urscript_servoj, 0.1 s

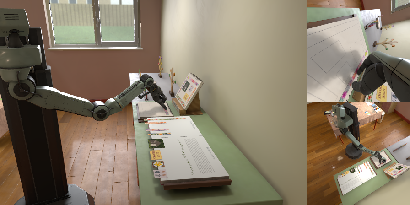R joints -95 56 65 12 -79 -77, -17 817 4, 35 53 -77, -92 36 -17, 15, tips 19 32 149, 20 79 150, 8 52 90, -13 48 80. Torso joints 371. Base. Camera 1277 164 559, -86 38 -34, 40 92 1
servoj([-1.6628, 0.9845, 1.1376, 0.2156, -1.3863, -1.3493])
rq_move(222)
set_thumb([0.019, 0.032, 0.149])
set_index([0.020, 0.079, 0.150])
set_middle([0.008, 0.052, 0.090])
set_ring([-0.013, 0.048, 0.080])
set_torso([0.371])
set_base([0.000, 0.000, 0.0000])

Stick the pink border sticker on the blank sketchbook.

servoj([-1.7128, 1.0267, 1.0346, 0.1878, -1.3218, -1.3198])
rq_move(215)
set_index([0.020, 0.085, 0.151])
set_middle([0.007, 0.052, 0.089])
set_base([0.000, 0.000, -0.0004])
